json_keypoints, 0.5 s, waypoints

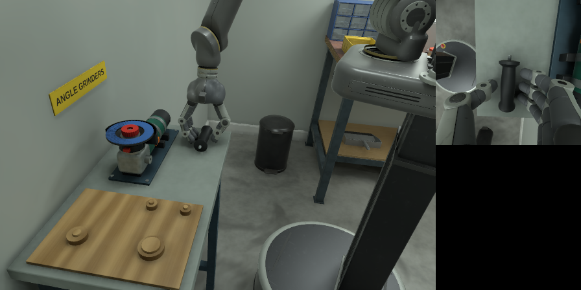R 482 244 31, -7 18 -98, 93 35 0, 44, tips 0 -35 176, 30 32 178, 0 32 178, -30 33 178. Camera 53 947 512, 40 -74 -53, -87 -50 4
{"arm": {"points": [490.7, 222.8, 148.3, 452.6, 233.1, 30.6, 512.2, 255.7, 30.6], "thumb": [0.0, -34.8, 175.8], "index": [30.3, 31.9, 177.8], "middle": [0.0, 32.2, 177.9], "ring": [-30.3, 32.5, 178.2]}}

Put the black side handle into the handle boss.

{"arm": {"points": [490.7, 222.8, 148.2, 465.9, 238.2, 30.4, 498.9, 250.6, 30.4], "thumb": [0.0, -19.3, 175.9], "index": [30.3, 16.3, 177.9], "middle": [0.0, 16.5, 178.0], "ring": [-30.3, 15.3, 178.3]}}
